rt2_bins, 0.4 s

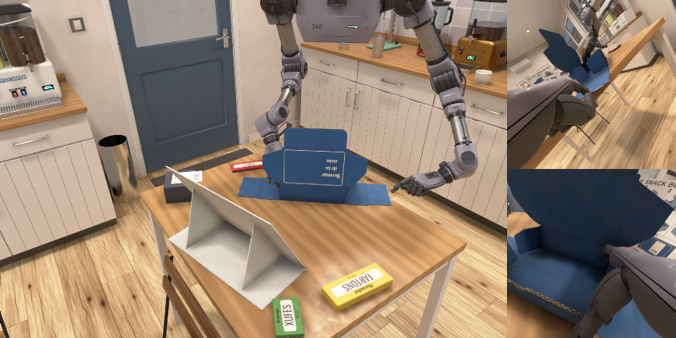R 240 -126 54, -7 42 -91, 99 17 0, 96, tips 15 -38 106, 29 132 104, 5 133 105, -19 133 102, -45 125 81. L 193 326 -14, 14 -39 -91, -31 86 -42, 0, tips 33 -78 94, 26 -110 122, 5 -40 64, -11 -37 58, -27 -36 54. Base. Camera 1445 123 810, -82 -27 -51, -29 96 -4

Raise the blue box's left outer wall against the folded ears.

0 128 128 128 128 128 128 0 128 128 128 128 128 128 128 128 128 128 128 128 128 128 128 131 110 125 128 128 128 255 128 128 128 128 128 128 128 128 128 128 128 128 128 128 128 128 128 128
